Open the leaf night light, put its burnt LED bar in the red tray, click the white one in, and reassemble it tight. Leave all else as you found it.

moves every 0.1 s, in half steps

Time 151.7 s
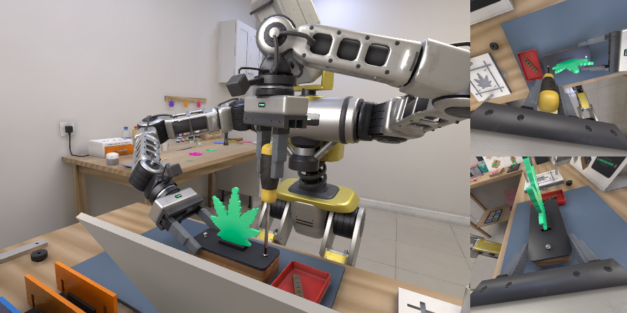C511 R489568378574550455449500414076e433521470 L514528362500600500450500586029e584489349

hold
L500498497
L499492499501494501500
L500490500501454501500
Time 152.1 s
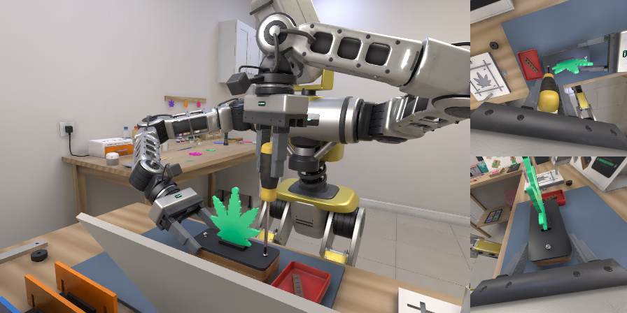C511 R489568378574550455449500414076e433521470 L514527362499600500439499579029e584489349

L500494500499408501500e506484503
L501498499500386500500
L500500500500382500500e504480504
L500500500500380500500
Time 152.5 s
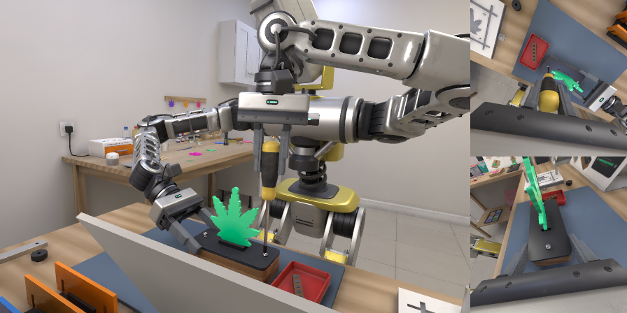C511 R489568378574550455449500414076e433521470 L514527362499600499401499516029e585486350

L501498501500380500500
L501500501500382500500e502480507
L500500500500382500500
L500498500500382500500
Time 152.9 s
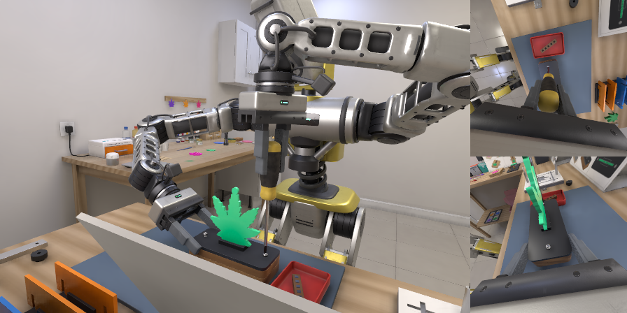C511 R489568378574550455449500414076e433521470 L515527362500600499424499435029e585482351

L500498500500380500500e502480507
L500500500500380500500
L499500501500382500500e500478508
L500500500500382500500
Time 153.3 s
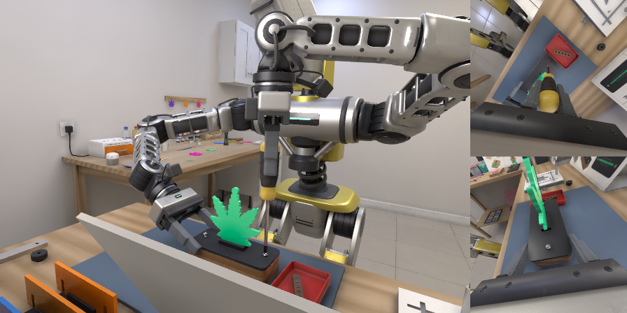C511 R489568378574550455449500414076e433521470 L514527362501600499501499400029e585478352

L500500500500382500500
L500500500499380501500e502478510
L500500500499380501500
L500498500500382500500e502474513
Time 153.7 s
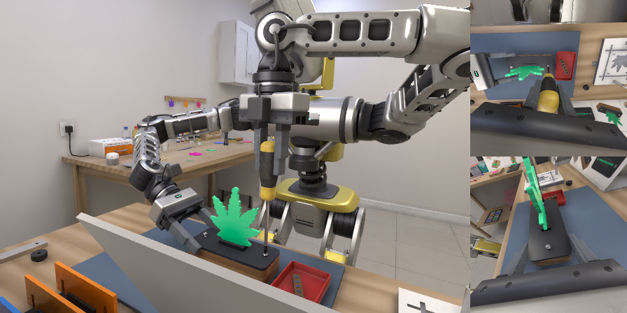C511 R489568378574550455449500414076e433521470 L515527362501600499577499437029e586474354

L500500500501382501500
L500498500500382500500
L500500500500382500500e500476514
L500498500500380500500
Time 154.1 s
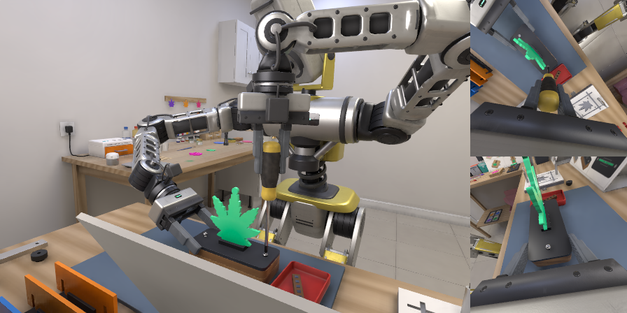C511 R489568378574550455449500414076e433521470 L514527362501600501598499518029e586469357

L500500500499388501500
L500508500499430501500
L500512500500482500500
L500510500500544500500e497508494
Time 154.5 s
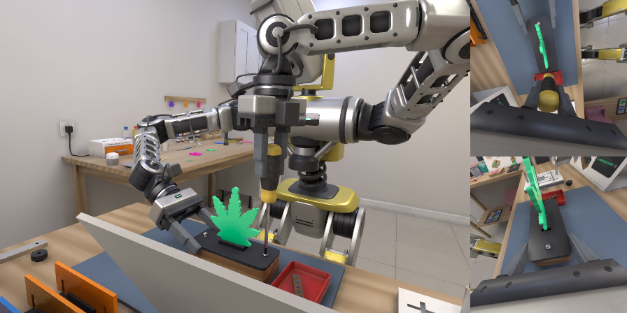C511 R489568378574550455449500414076e433521470 L514528362500600501585499552029e586467358

L500506500500592500500e498516490
L500506500500616500500
L500506497500620500500
L500506497500620500500e498524487
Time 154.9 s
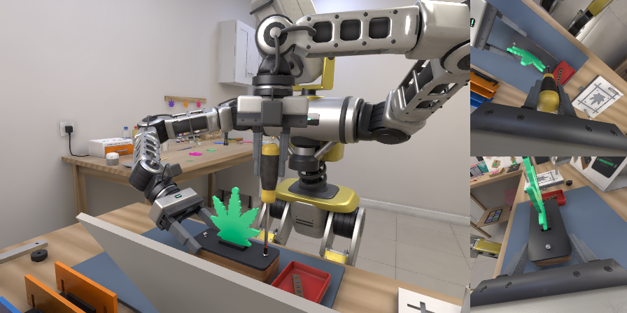C511 R489568378574550455449500414076e433521470 L514528362501600500597499474029e586471355

L500506497500620500500
L500506500500622500500
L500506500500622500500e500522489
L501506499500622500500
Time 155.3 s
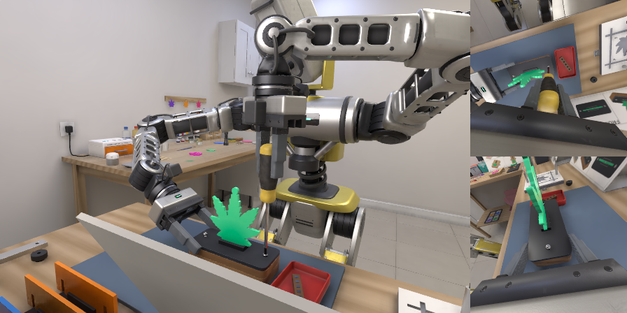C511 R489568378574550455449500414076e433521470 L514528362501600499542499409029e585475353

L500506497500620500500
L500506497500620500500e500522492
L499506499500622500500
L499506499500622500500
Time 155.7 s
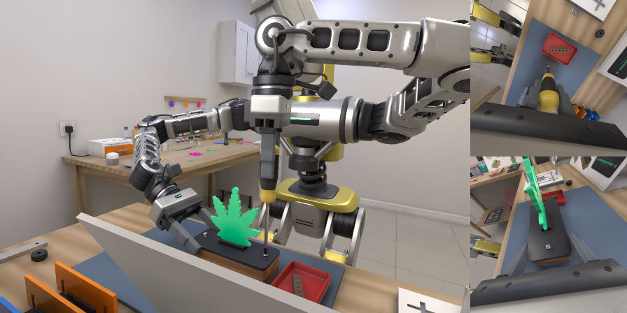C511 R489568378574550455449500414076e433521470 L515528362501600499457499410029e585480352

L499506499500620500500e501518493
L501506499501620501500
L501506499501622501500
L499506499500622500500e501520493
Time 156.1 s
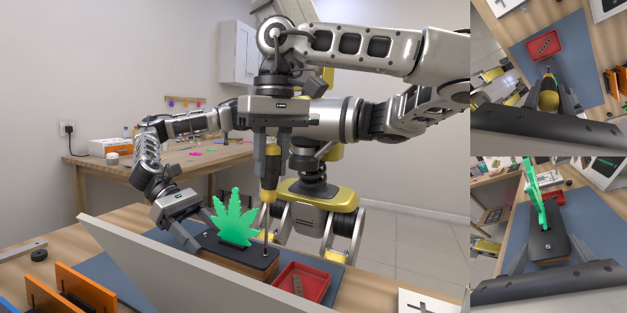C511 R489568378574550455449500414076e433521470 L515528362500600499403500475029e585484350

L499506499500620500500
L500506500500620500500
L500506500501622501500e501516496
L500506500501622501500
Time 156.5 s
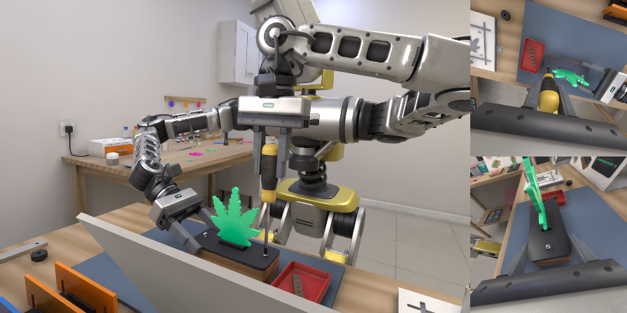C511 R489568378574550455449500414076e433521470 L515528362499600499418500558029e584487349

L499506499501614501500
L499506499500574500500
hold
hold
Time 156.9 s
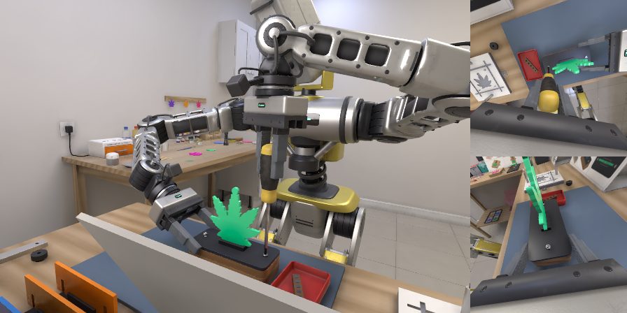C511 R489568378574550455449500414076e433521470 L514528362500600500449500586029e584489349

hold
L501498499
L501492499501494501500
L501490499501454501500e503486503
L500492500500410500500e504480504
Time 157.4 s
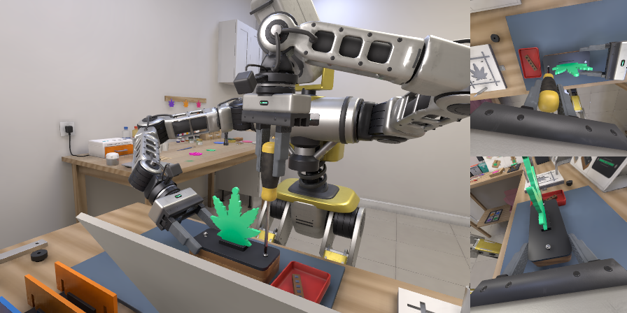C511 R489568378574550456449500414076e433521470 L515527362499600500431499572029e584488349

L500498500500386500500e503478506
L500500500500382500500
L500498500500382500500
L500498500500382500500
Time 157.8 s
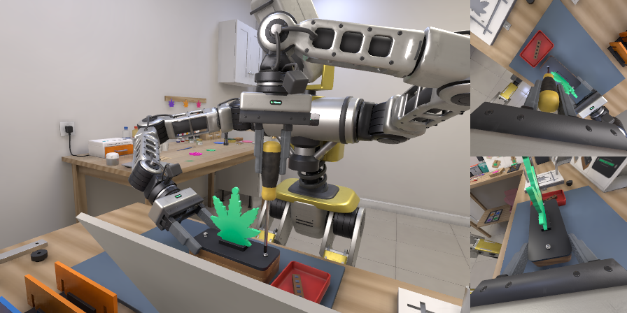C511 R489568378574550456449500414076e433521470 L515527362499600499400499495029e585485350

L500500500500380500500e500480506
L500500500500380500500
L499498501500382500500
L500500500500382500500e500480508
